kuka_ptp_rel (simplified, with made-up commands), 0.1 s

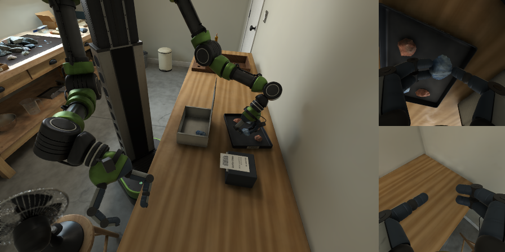R joints 23 14 92 57 -75 46, 707 -348 1063, 85 -7 -52, -5 -100 5, 48, tips 0 -33 130, 12 32 131, -12 32 131. L joints 13 31 52 34 -106 59, 607 278 877, 0 0 -100, -37 -93 0, 32, tips 0 25 129, 12 -24 131, -12 -25 131. Torso joints 736. Base. Camera 903 -375 1476, -55 51 -66, 65 76 5

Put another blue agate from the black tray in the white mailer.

R: GRIP(48.0)
L: PTP_REL {A1 -0.02, A2 -0.10, A3 0.55, A4 0.10, A5 -0.36, A6 0.29}
L: GRIP(17.5)
